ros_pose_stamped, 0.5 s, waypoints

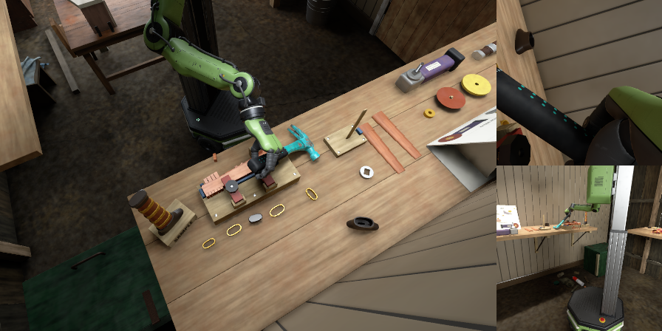R 513 -664 971, 2 -68 -73, 93 -26 27, 1, tips 18 33 122, 21 52 126, 4 45 120, -12 61 120. Base. Camera 605 -943 1623, -18 39 -90, 92 40 -1
pose: {position: {x: 0.5128, y: -0.6636, z: 0.9709}, orientation: {x: 0.768, y: 0.524, z: -0.197, w: 0.311}}
gripper: {position: 0.0010}
thumb: {thumb_x: 0.0176, thumb_y: 0.0329, thumb_z: 0.1218}
index: {index_x: 0.0212, index_y: 0.0523, index_z: 0.1260}
middle: {middle_x: 0.0043, middle_y: 0.0454, middle_z: 0.1203}
ring: {ring_x: -0.0123, ring_y: 0.0608, ring_z: 0.1205}
base: {forward: 0.0000, left: 0.0000, turn_left: 0.000}

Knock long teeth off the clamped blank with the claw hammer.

pose: {position: {x: 0.4688, y: -0.6241, z: 0.9929}, orientation: {x: 0.787, y: 0.489, z: -0.260, w: 0.271}}
gripper: {position: 0.0000}
thumb: {thumb_x: 0.0172, thumb_y: 0.0572, thumb_z: 0.1133}
index: {index_x: 0.0182, index_y: 0.0265, index_z: 0.1133}
middle: {middle_x: 0.0043, middle_y: 0.0452, middle_z: 0.1201}
ring: {ring_x: -0.0123, ring_y: 0.0573, ring_z: 0.1204}
